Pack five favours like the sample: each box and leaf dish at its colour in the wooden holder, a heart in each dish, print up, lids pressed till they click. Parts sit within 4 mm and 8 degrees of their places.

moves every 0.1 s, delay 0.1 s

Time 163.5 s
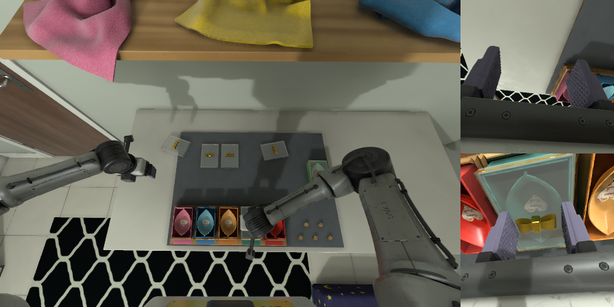C569 R520692252500600500400500501054e589614282 L416668296500600500600500499081e359589248 E500569

R502477503499504500504
R508478522500514500500
R516486540500523500500
R520494549500525500500
R521499551501524500500e524482496
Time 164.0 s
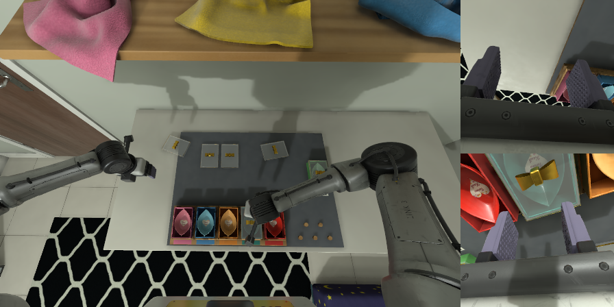C569 R525684264500600499403500525056e597607283 L416668296500600500600500499081e358589248 E500569

R520502551501523500500
R520504551500522500500
R520505551500521500500
R520506551500521499500
R520507551501521499500
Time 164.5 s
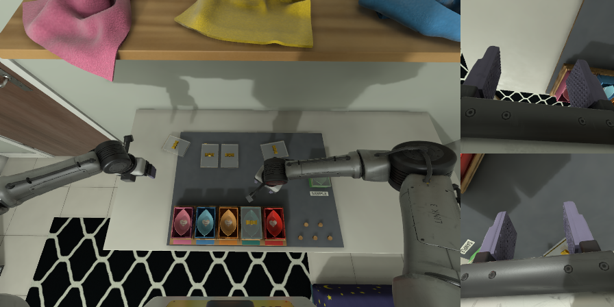C569 R538686295500600499425501566058e607600280 L416668296500600500600500499081e358589248 E500569

R520508550501520500500
R520509550500521500500
R520510550500521500500
R519513550501522500500e488505505
R518515546501523500500e484507506
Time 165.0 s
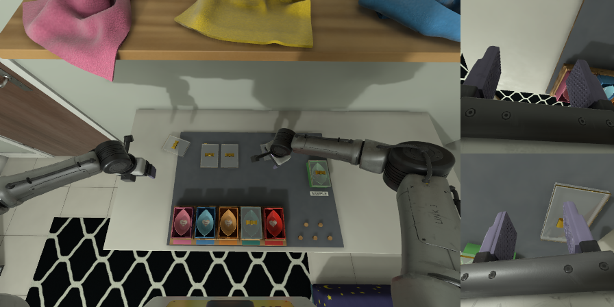C569 R549691322500600499458501591058e604602281 L416668296500600500600500499081e358589248 E500569

R515516537501521500500
R510515525501517500500
R505510513501510499500
hold
R500500500500500500500
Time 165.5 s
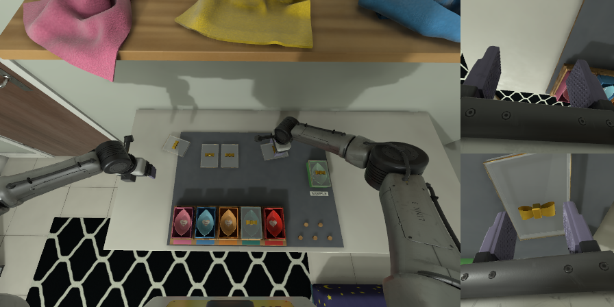C569 R554697334500600500482500598058e598606282 L416668296500600500600500499081e359589248 E500569

hold
hold
R499507500
R499513500500500500479
R498512499
